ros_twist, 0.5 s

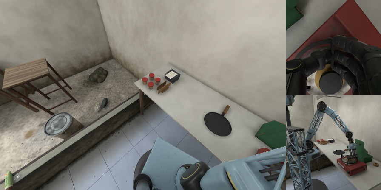R 364 -535 131, 2 -33 -94, -91 -40 12, 0, tips 0 -14 175, 30 7 177, 0 8 178, -30 6 177. Base. Camera 4 240 757, 52 30 -80, 50 -87 0

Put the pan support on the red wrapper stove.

twist: {linear: {x: 0.000, y: 0.000, z: -0.003}, angular: {x: -0.01, y: 0.00, z: 0.00}}
gripper: {position: 0.011}
thumb: {thumb_x: 0.000, thumb_y: -0.062, thumb_z: 0.024}
index: {index_x: 0.000, index_y: 0.036, index_z: 0.008}
middle: {middle_x: 0.000, middle_y: 0.046, middle_z: 0.015}
ring: {ring_x: 0.000, ring_y: 0.047, ring_z: 0.016}
cmd_vel: {linear: {x: 0.000, y: 0.000}, angular: {z: 0.000}}
